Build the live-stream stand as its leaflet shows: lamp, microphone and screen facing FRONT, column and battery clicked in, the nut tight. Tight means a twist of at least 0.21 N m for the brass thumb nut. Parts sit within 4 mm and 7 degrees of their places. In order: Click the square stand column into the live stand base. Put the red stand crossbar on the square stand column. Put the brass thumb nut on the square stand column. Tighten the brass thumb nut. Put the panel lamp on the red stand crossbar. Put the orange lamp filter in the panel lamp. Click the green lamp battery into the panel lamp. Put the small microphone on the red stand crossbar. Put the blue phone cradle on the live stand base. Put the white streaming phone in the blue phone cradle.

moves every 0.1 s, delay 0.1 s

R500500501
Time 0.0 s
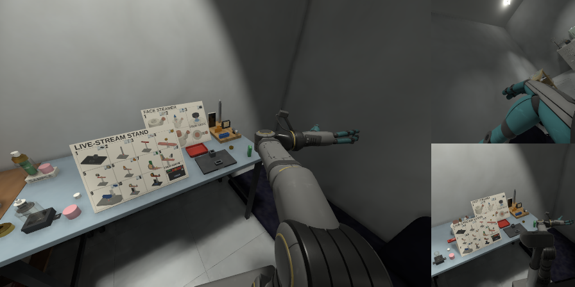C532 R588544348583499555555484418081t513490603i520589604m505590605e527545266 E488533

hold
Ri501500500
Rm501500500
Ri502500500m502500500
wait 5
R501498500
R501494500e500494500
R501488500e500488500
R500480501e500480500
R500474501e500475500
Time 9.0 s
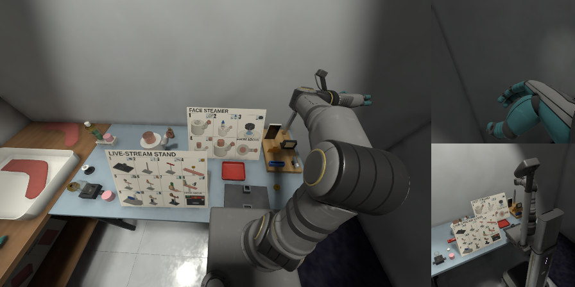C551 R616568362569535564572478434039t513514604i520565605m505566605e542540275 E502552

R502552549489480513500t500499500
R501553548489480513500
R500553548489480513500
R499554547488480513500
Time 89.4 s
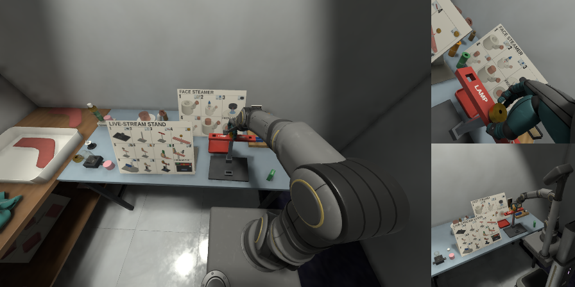C551 R516616364499600499477501597038t513514604i520564605m505564605e535539268 E502552

R500499502502438501500
R499499502502430501500
R500499502502425501500e531518554
R500499501502424501500
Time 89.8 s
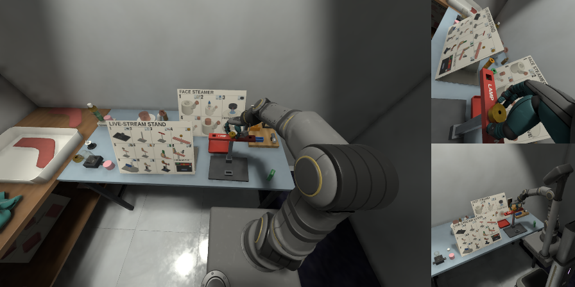C551 R516616364499600499425500566038t513514604i520564605m505564605e540540277 E502552

R501499500502423501500
R502500500501426501500
R503500500501430500500t500501500i500499500m500499500
R503502500500442500500t500505500i500495500m500495500
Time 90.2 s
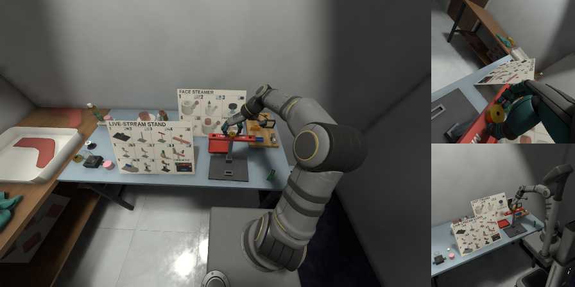C551 R515615364498600501401498488038t513514604i520564605m505564605e548549295 E502552

R502502500500455499500
R502503500500472499500t500505500i500495500m500495500
R501501500500485499500t500504500i500496500m500496500
Rt500504500i499500500
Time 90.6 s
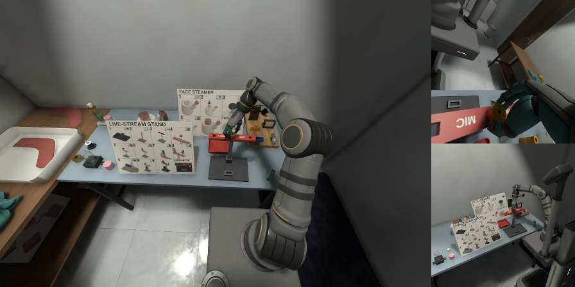C551 R516616364498600500422499438029t513518604i520560605m505560605e549558307 E502552

R501500500t500506499i499497499m500498499
Rt502520494i499490497m500491496
Rt503531487i498483495m500485494
R501500500500502500500t503529488
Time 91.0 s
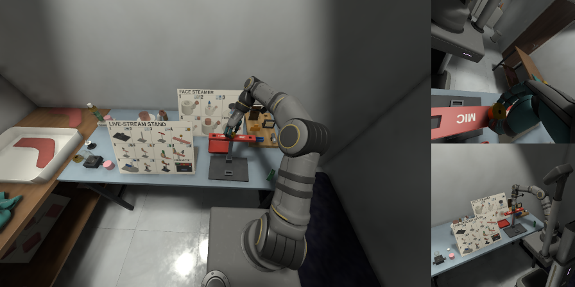C551 R516616364498600500425499434025t513521604i520558605m505558605e548559308 E502552

R501499499500509500500i498483495m499485494
R501499499500520500500t503527490i498484496m499486495
R501499499500536500500t503523492i499487497m499488496
R500499500499551501500t503516496i499491498m500492498
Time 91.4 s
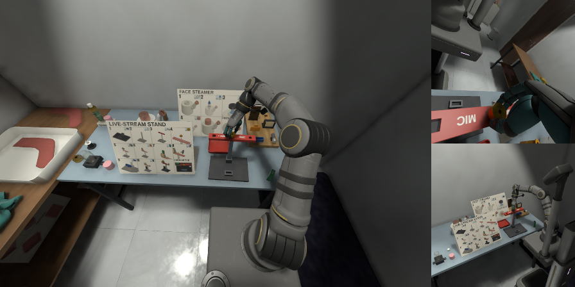C551 R516616364499600500420499440023t512522604i520557605m505557605e549557306 E502552

R500500500499563501500t503510498i499494499m500496499
R500500500499571501500t503508498i499495499m500497499
R501500500499575500500t503507498i499496499m500498499
R501500500498577500500t503505499i499498499m500499500
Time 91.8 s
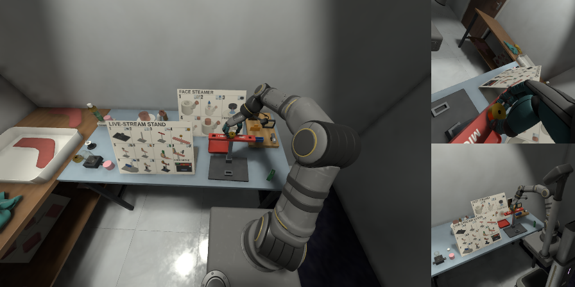C551 R516616364498600500401498486024t511520604i521557605m505556605e548548294 E502552

R502500500499577501500
R502500500499574501500t503510498i499496499m500498499
R501500499500565501500t504516496i499493498m500495498
R501499500500556500500t504519494i499490497m500493497
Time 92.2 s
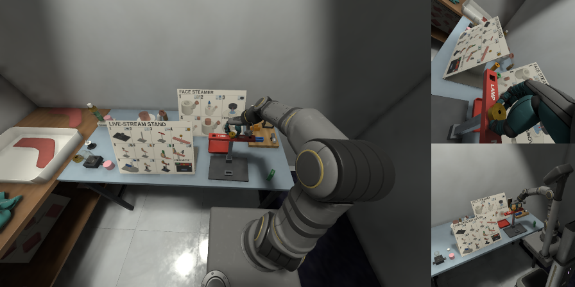C551 R516616364499600499429500571025t512520604i520557605m505557605e539540276 E502552

R500499500500549500500m500492497
R499499500500546500500
R499499500500545501500i498489497
R499499501500544500500t503517495
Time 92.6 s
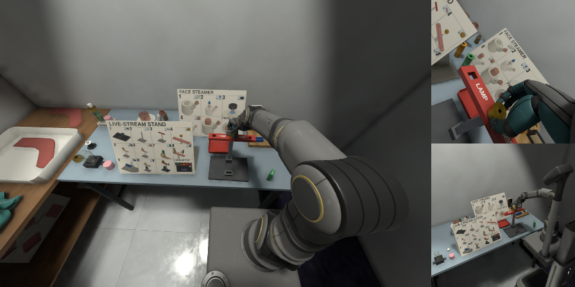C551 R517617364499600499474501597023t512522604i521558605m505556604e535539268 E502552

R499499501500547500500
R499499501500554499500t504515496i498490498m500493498
R500499502500562499500t504514496m500494498
R500498502501569499500t504513497i498491498
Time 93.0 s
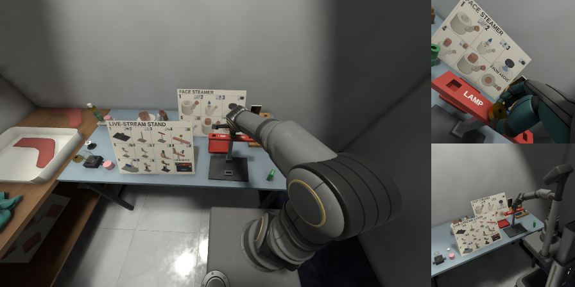C551 R516617364497600498530503595023t512522604i521558605m505557605e534539270 E502552

R500498502501573499500t504512497
R500499502500572498500t503512497i499492498m500495499
R500499501499567498500t504512497i499493498m500496499
R500499501499554498500t504511497
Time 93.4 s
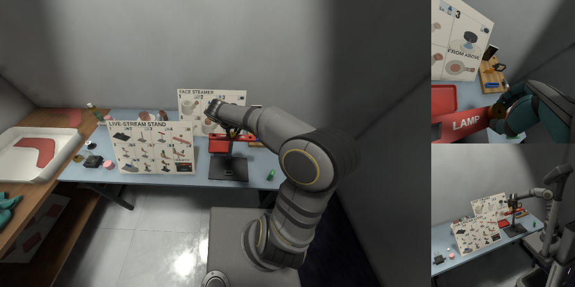C551 R516616364496600500587503549023t512521604i520557605m505556605e537543287 E502552

R500499501499537499500t503508498i499496499m500498499
R501498501500515499500t501502500i500499500m500499500e499508514
R501497501500493500500t500499500i500501500m500501500
R501497501501470500500t500499500i500501500m500501500
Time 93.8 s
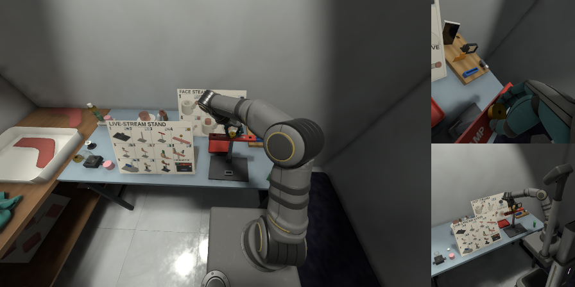C551 R516616364498600500600502503025t511520604i520558605m505557605e535549298 E502552

R501497501501452500500t500498500i500502500m500502500
R500498500501438500500t500498500i500503500m500502500
R500499500501431499500t500495500i500505500m500506500
R500500499501428499500t501495500
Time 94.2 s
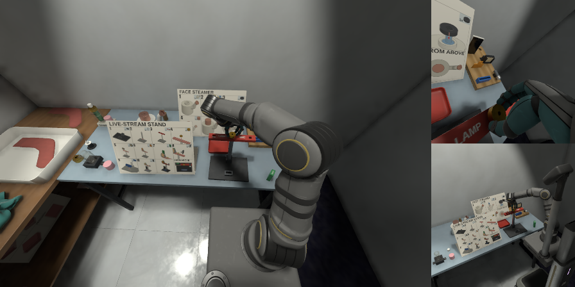C551 R516616364497600500590502543030t511517604i520560605m504559605e537544289 E502552

R501500499501429500500t501497500i500503500m501504500
R501499499502436500500
R502498501503445500500
R502497503503451500500
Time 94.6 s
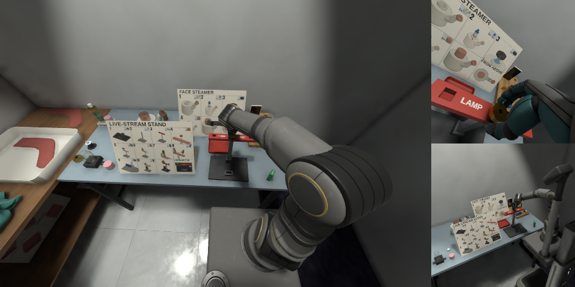C551 R516616364498600498543503590038t512514604i520564605m505564605e534539271 E502552

R502498503503454501500
R502498503502455501500
R502499503502454501500
R501498502502451500500
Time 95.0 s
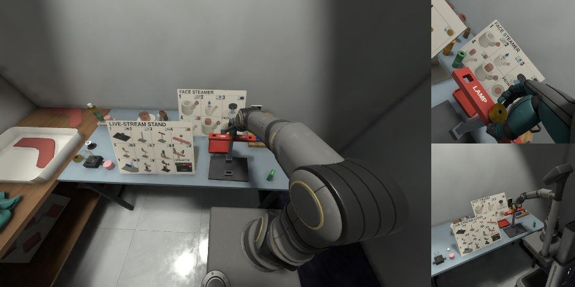C551 R516616364498600499483501599038t512514604i520564605m505564605e534539267 E502552

R500499502502442501500
R499498502502433501500
R500499502502427501500
R500499501502424501500
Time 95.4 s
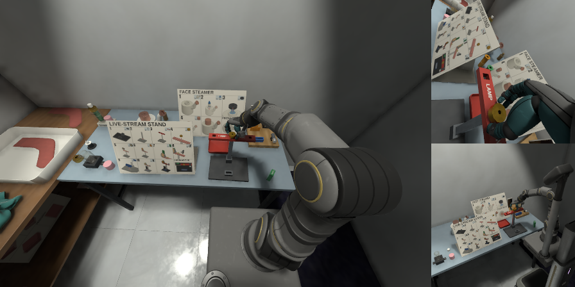C551 R516616364499600499439500579038t512514604i520564605m505564605e539540275 E502552

R501500500502423501500e529528559
R502500500501424501500
R502500500501428501500
R503501500500436500500t500505500i500496500m500496500
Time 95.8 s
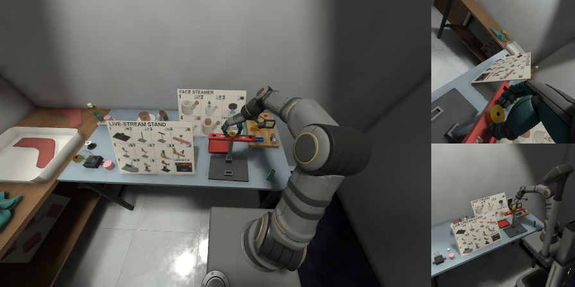C551 R516616364499600501400499498038t512514604i520564605m505564605e547547293 E502552

R502502500500449500500t500506500i500495500m500495500
R501503500500463500500i500495500m500495500
R501503500500479500500t500505500i500495500m500495500
Rt501505499i500498499m500498499
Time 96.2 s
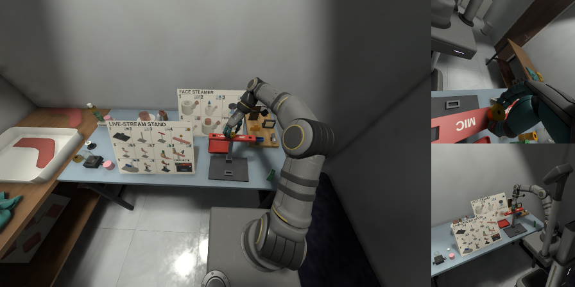C551 R516616364498600500420498441029t512518604i520560605m505560605e549557306 E502552

Rt502518495i499492498m500493497
Rt503528490i498487496m499488495
Rt503530488i498486496m499487495
Rt504530487i498484495m499485494
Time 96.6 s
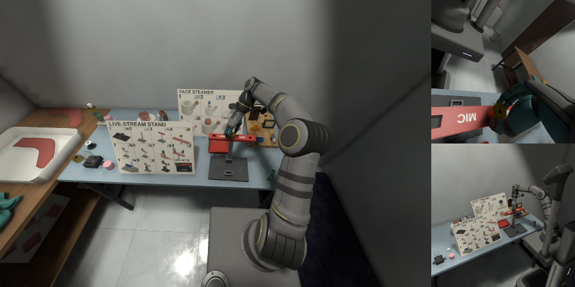C551 R516617364498600500425498434023t512522604i520558605m505557604e548559308 E502552

R500499499500505500500t504529489m500486495
R500499500500513500500t504528489
R500499500500528500500t504525491i498488497m500489496
R500499500499544500500t504519494i498491498m500492497
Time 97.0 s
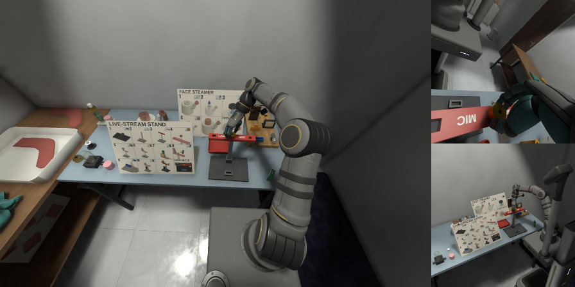C551 R516617364498600500420499440023t511522604i520557605m505556605e549558307 E502552

R500499500499558500500t503514496i499493498m500494498
R500499500499567500500t502511498i499495499m500496499
R500499500499573500500t501508498i500496499m500498499
R501500500499575501500t501507499i499497500m500499500
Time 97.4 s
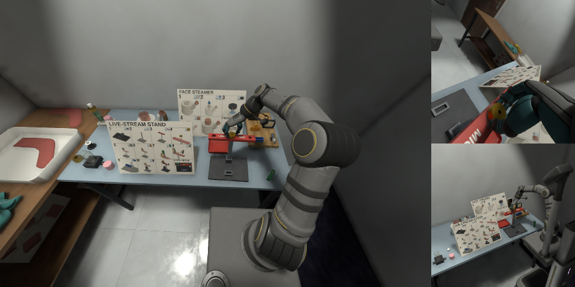C551 R516617364499600500400499496024t512520604i520557605m505556605e549549296 E502552

R501500500499576501500
R501500500499576501500t502512497i499496499m500497499
R501500500499570500500t503515496i499495498m500495498
R501500500499560500500t503514497
